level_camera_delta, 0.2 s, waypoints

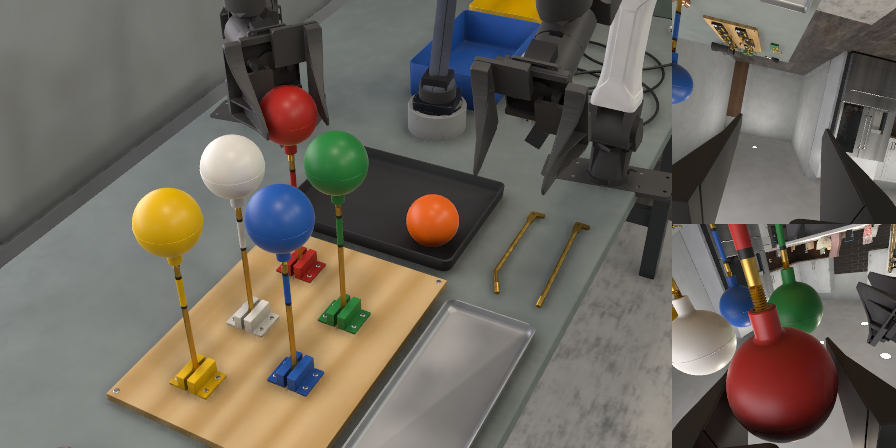R -76 583 979, 37 0 -93, 93 0 37, 75. L 166 572 837, -46 40 -79, 87 1 -50, 75. Camera 842, -3 60 80, 100 4 0

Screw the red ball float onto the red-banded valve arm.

R488500527500500500500 L500500500500500500499
